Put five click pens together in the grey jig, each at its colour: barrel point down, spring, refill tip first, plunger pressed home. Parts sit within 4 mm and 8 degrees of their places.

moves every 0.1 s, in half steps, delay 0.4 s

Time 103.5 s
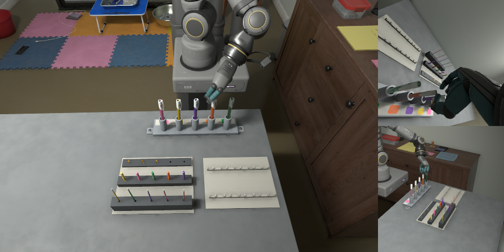C552 R514614364466594506452488413006t514526590i515553592m506536562e500535441

R439476455502512502500
R418494437502516502500
R411508430502516502500
R409526431502516502500
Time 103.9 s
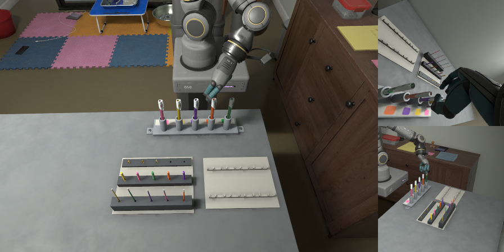C552 R513611363466594506452488413006t514526590i515553592m506536562e498535442

R413542434502514502500
R420560439500510502500
R427574444500506502500
R432584449500504500500
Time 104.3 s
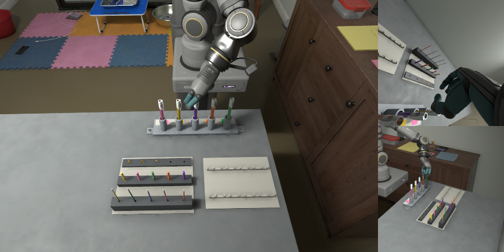C552 R499610353466593511444490418006t514526590i515553592m506536562e503535439

R434588451500504500500
R443586458
R453582467500502500500
R466574477
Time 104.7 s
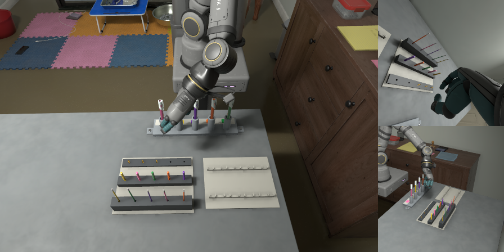C552 R483623341466593515438490422006t514526590i515553592m506536562e525541423

R478562485
R489538492
R495518497
hold
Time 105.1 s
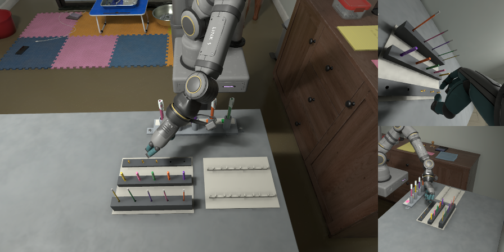C552 R475636335466593516437490423006t514526590i515553592m506536562e529548411

hold
hold
R500508500
R500514498
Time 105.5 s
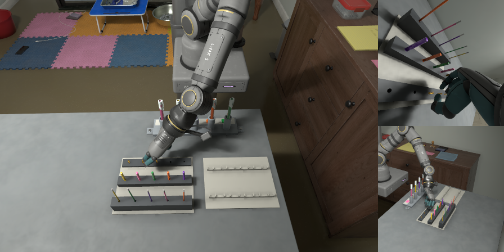C552 R473642333466593516437490423006t514526590i515553592m506536562e531553405

R500520498
R498520500
R498516500
R498510500
hold
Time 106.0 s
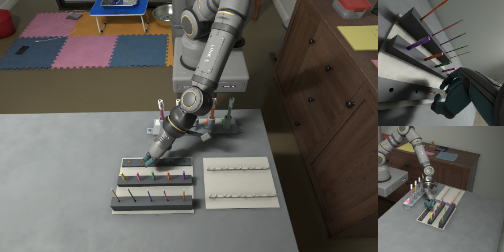C552 R473644333466593516437490423006t514526590i515553592m506536562e531554404

hold
hold
Rt500503500i500497500
Rt500505500i500495500
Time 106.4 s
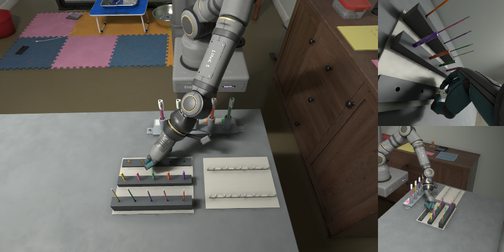C552 R473647333466593516437490423006t514526590i515553592m506536562e532556402

hold
Ri501495500
Rt500502500i501495500
Rt500502500i501495499
Rt500503500i500495499
Rt500499500i500499500
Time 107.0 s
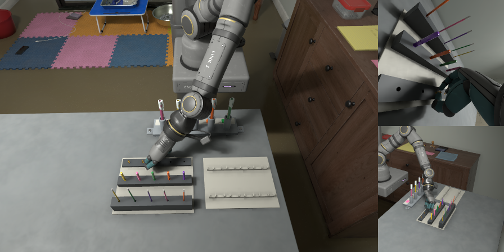C552 R473647333466593516437490423001t514529590i515549592m506536562e532556402

Rt501500499i500499499m500500499
hold
Rt500502499i500498499
Rm500500499
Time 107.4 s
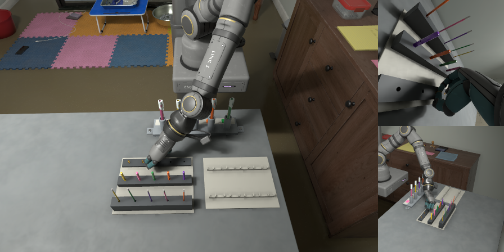C552 R473647333466593516437490423000t514531591i516545592m506536562e532556402

hold
hold
R500484500
R500466500
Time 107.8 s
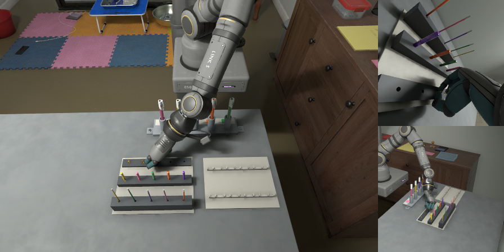C552 R473647333466593516437490423000t515530590i516544591m506536561e532556402

R501450504
R505440507
R517430518500498500500
R528420528500496500500
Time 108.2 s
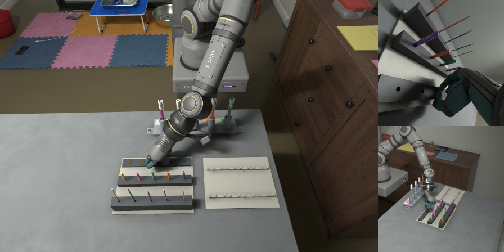C552 R473646333466593516437490423000t514531590i516544592m506536560e532556403

R538412541500492500500
R544408548500492500500
R546408552500492500500
R548412553500492500500
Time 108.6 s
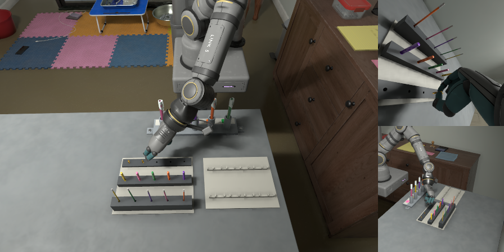C552 R474636335466593515437490423000t514531590i516544592m506536560e529549409

R555424561502490500500
R563442570502488500500
R568464575502486500500
R565484573500486500500
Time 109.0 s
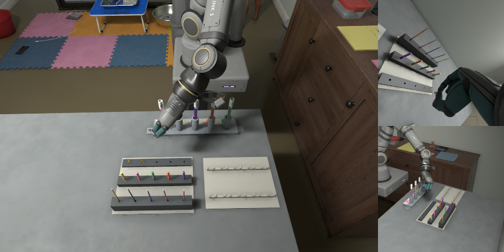C552 R482619343465593513441489420000t514531590i516544592m506536560e522538426

R553504559500490502500
R538516541500494502500
R521518521
hold
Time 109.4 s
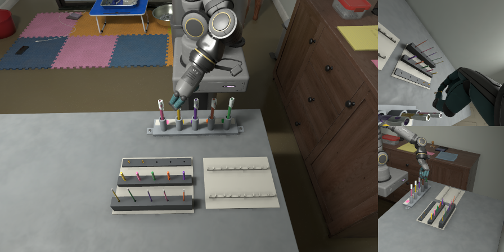C552 R493608355465593511448490415000t514531590i516544592m506536560e496535441

hold
hold
hold
R500506500497500496500
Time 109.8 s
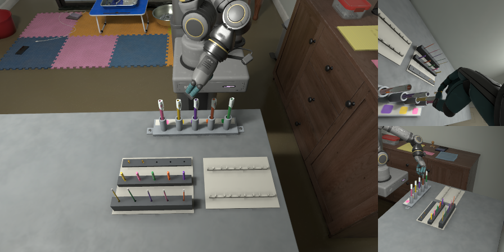C552 R501610363464593509452489413000t514531590i516544592m506536560e490537444

R500510500495500493500
R500510500
R500508498
R500508498
R500510498
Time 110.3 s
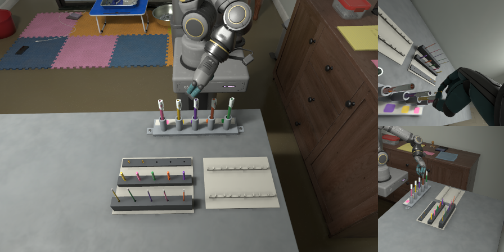C552 R501611364464593509452490413000t514531590i516544592m506536560e490537444

R498510500
R498510500
hold
hold
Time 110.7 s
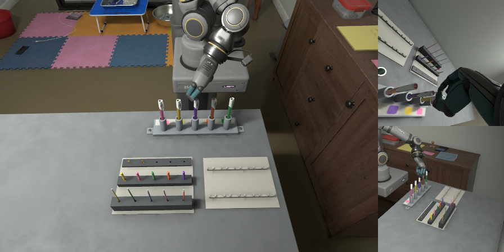C552 R502613364467594507452489413000t514531590i516544592m506536560e490537444

hold
Ri500499500
Rt500501500
Rt500499500i500501500
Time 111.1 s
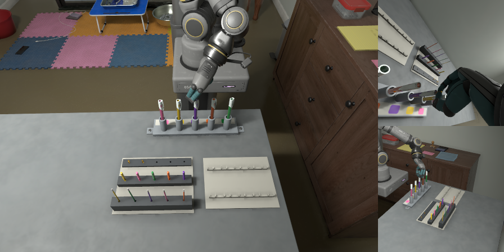C552 R502614364467594507452489413000t514531590i516544592m506536560e491536444

Rt500498500
Rt500497500i500502500
Rt500497500i500503500
Rt500495500i499507500
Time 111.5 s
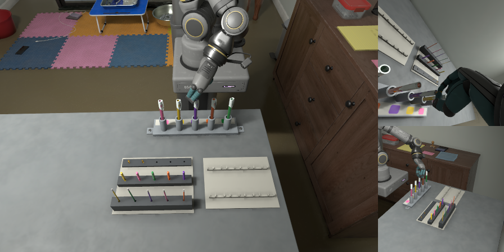C552 R502614364467594507452489413000t514531590i516544592m506536560e491536444

Rt500497500i499507500m500500501
Rt500499500
Rm500500502
hold
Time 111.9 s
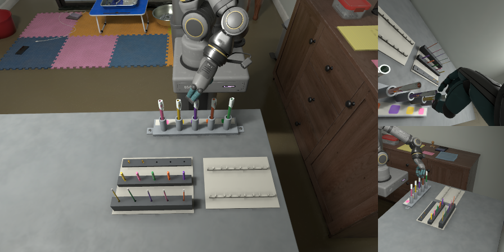C552 R502614364467594507452489413001t514528590i516547592m506536560e491536444

hold
R498496498t501500500i500500499
R495480495
R484464488500502500500
R457466466500508500500
R427480442502514502500
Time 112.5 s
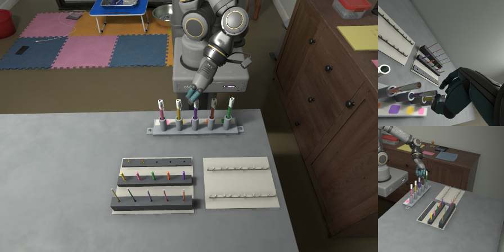C552 R502614364467594507452489413006t514526590i515553592m506536562e491536444

R408504425505518503500
R403524421505518503500
R406546425500516502500
R413562430498512502500
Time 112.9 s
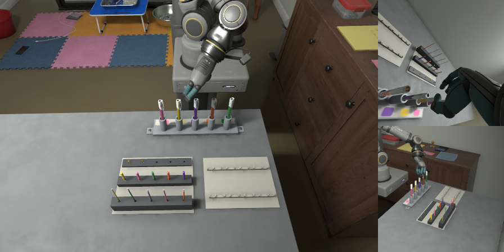C552 R497609360467594508449489414006t515526590i515553591m506536562e492536444

R420580435498508502500
R424594440498506502500
R432602449500504500500
R443598458
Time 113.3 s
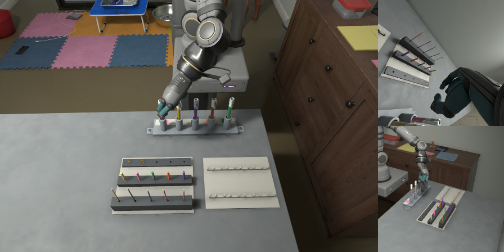C552 R483613349467593514441491420006t515526590i515553591m506536562e510535435

R457588470500502500500
R473572480
R486546490
R493522495
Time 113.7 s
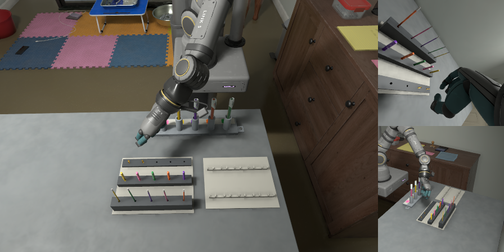C552 R469628338466593516437490423006t515526590i515553591m506536562e526545414

hold
hold
R500500500
hold
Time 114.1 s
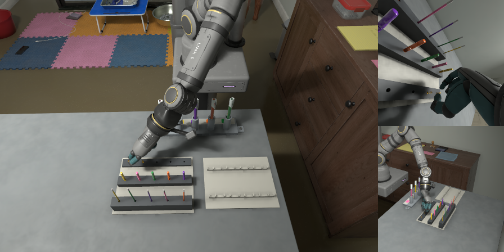C552 R463642334466593516437490423006t515526590i515553591m506536562e528554402

hold
R500508500
R500514500
R500520500
R498520500
R498516500
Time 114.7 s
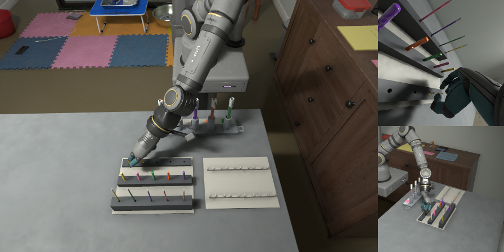C552 R463642333466593516437490423006t515526590i515553591m506536562e528555401

R500510498
hold
hold
R498500500
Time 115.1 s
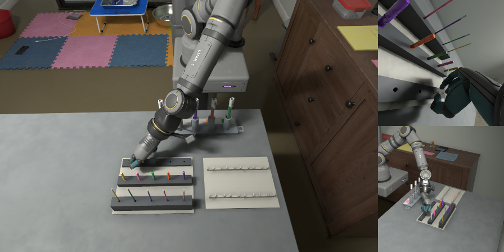C552 R463646333466593516437490423006t515526590i515553591m506536562e529557400

hold
hold
hold
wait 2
Rt500504500i501496500
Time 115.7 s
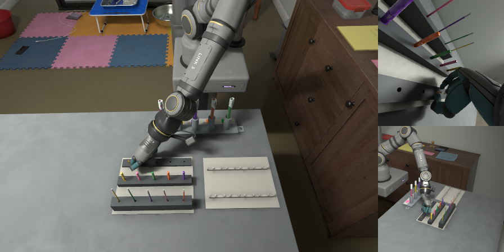C552 R463647333466593516437490423006t515526590i515553591m506536562e529558399

R498500500
Rt500504500i501496500
Rt500503500i500495500
hold
Rt500502500i500496500
Rt500503500i501495500
Rt500504500
Rt500500499i500500499m500500499
